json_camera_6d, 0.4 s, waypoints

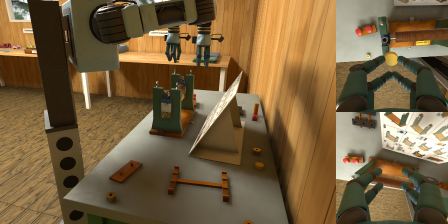R 162 -229 1111, -1 93 36, -6 36 -93, 40, tips 18 -28 131, 19 28 131, -19 28 131, -19 -28 131. L 28 -279 1246, -1 93 35, -35 33 -88, 23, tips 18 18 131, 19 -21 131, -19 -6 126, -19 6 126. Base. Camera 481, 1 -93 -36
{"right": {"position": [0.162, -0.229, 1.111], "rotation": [0.998, 0.033, -0.056, -0.064, 0.359, -0.931], "gripper": 0.040, "thumb": [0.018, -0.028, 0.131], "index": [0.019, 0.028, 0.131], "middle": [-0.019, 0.028, 0.131], "ring": [-0.019, -0.028, 0.131]}, "left": {"position": [0.028, -0.279, 1.246], "rotation": [0.935, 0.138, -0.325, -0.353, 0.327, -0.877], "gripper": 0.023, "thumb": [0.018, 0.018, 0.131], "index": [0.019, -0.021, 0.131], "middle": [-0.019, -0.006, 0.126], "ring": [-0.019, 0.006, 0.126]}, "base": [0.000, 0.000, 0.000]}

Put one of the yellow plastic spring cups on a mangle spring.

{"right": {"position": [0.160, -0.230, 1.111], "rotation": [0.998, 0.032, -0.057, -0.065, 0.361, -0.930], "gripper": 0.040, "thumb": [0.018, -0.028, 0.131], "index": [0.019, 0.029, 0.131], "middle": [-0.019, 0.028, 0.131], "ring": [-0.019, -0.028, 0.131]}, "left": {"position": [0.025, -0.280, 1.245], "rotation": [0.935, 0.137, -0.326, -0.353, 0.328, -0.876], "gripper": 0.008, "thumb": [0.018, 0.004, 0.125], "index": [0.019, 0.003, 0.122], "middle": [-0.019, 0.000, 0.123], "ring": [-0.019, 0.000, 0.124]}, "base": [0.012, 0.000, 0.027]}
